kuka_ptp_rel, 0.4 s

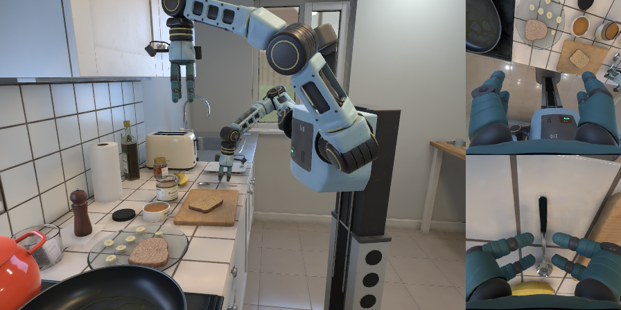R joints 22 110 -47 131 -97 54 129, 335 -397 25, 13 -1 -99, 11 99 0, 22, tips 19 -19 109, 19 19 109, -19 19 109, -19 -19 109. L joints 150 2 -137 50 -23 107 -58, 472 87 443, 0 0 -100, 0 -100 0, 112, tips 19 66 131, 19 -66 131, -19 -66 131, -19 66 131. Torso joints 747. Base. Camera 428 892 489, -10 -96 -25, -99 11 0

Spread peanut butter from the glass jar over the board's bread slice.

R: PTP_REL {A1 -2.11, A2 -3.08, A3 -1.17, A4 -1.50, A5 -4.23, A6 -1.20, A7 1.46}
R: GRIP(22.3)
L: PTP_REL {A1 -0.07, A2 -0.07, A3 0.00, A4 -0.12, A5 0.00, A6 0.04, A7 -0.01}
